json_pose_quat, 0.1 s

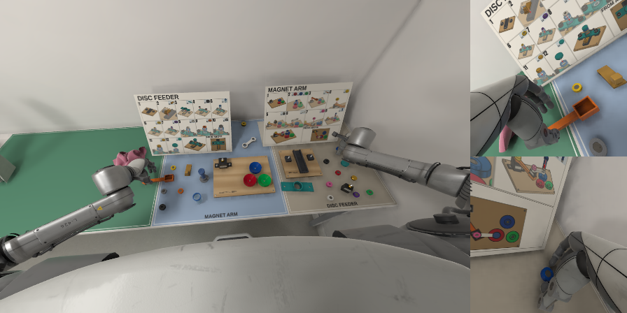R 567 -610 3, 0 0 -100, 70 -71 0, 20, tips 16 25 122, 17 76 123, 7 47 80, -11 43 72. L 467 345 48, 0 0 -100, -100 -7 0, 39, tips 14 -24 134, 25 -78 135, 6 -79 135, -11 -44 71. Base. Head -5 57. Camera 123 -6 694, 54 -5 -84, -9 -100 0
{"right": {"position": [0.567, -0.610, 0.003], "rotation": [0.001, 0.926, 0.378, 0.000], "gripper": 0.020, "thumb": [0.016, 0.025, 0.122], "index": [0.017, 0.076, 0.123], "middle": [0.007, 0.047, 0.080], "ring": [-0.011, 0.043, 0.072]}, "left": {"position": [0.467, 0.345, 0.048], "rotation": [0.000, 0.731, -0.682, -0.001], "gripper": 0.039, "thumb": [0.014, -0.024, 0.134], "index": [0.025, -0.078, 0.135], "middle": [0.006, -0.079, 0.135], "ring": [-0.011, -0.044, 0.071]}, "base": [0.000, 0.000, 0.000], "head": [-0.088, 0.994]}

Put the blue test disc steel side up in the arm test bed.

{"right": {"position": [0.565, -0.609, -0.001], "rotation": [0.000, 0.926, 0.378, -0.001], "gripper": 0.021, "thumb": [0.015, 0.025, 0.122], "index": [0.017, 0.077, 0.123], "middle": [0.007, 0.047, 0.079]}, "left": {"thumb": [0.014, -0.023, 0.134], "index": [0.025, -0.079, 0.135], "ring": [-0.010, -0.044, 0.072]}, "base": [0.000, 0.000, 0.001]}
